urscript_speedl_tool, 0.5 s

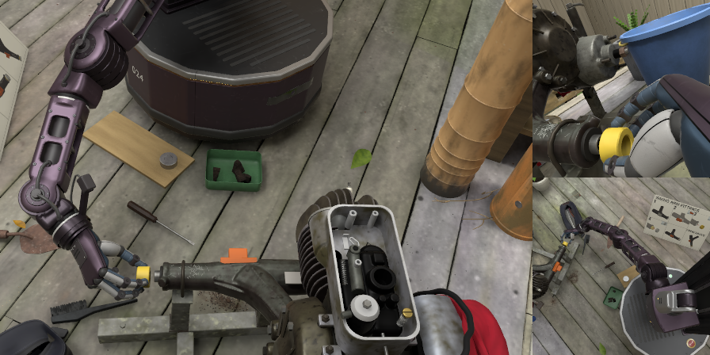R -111 823 470, 90 44 -1, 5 -13 -99, 26, tips 6 18 104, 17 55 105, -2 57 105, -9 36 47, -18 36 43. Base. Camera 1041, 8 76 64, 99 -11 0

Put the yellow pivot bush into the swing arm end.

speedl(in_tool([0.010, 0.000, 0.020, 0.04, 0.01, -0.03]), a=5)
rq_move(220)
set_thumb([0.000, 0.000, 0.000])
set_index([0.000, 0.000, 0.000])
set_middle([0.000, 0.000, 0.000])
set_ring([0.000, 0.000, 0.000])
set_little([0.000, 0.000, 0.000])
set_base([0.000, 0.000, 0.000])
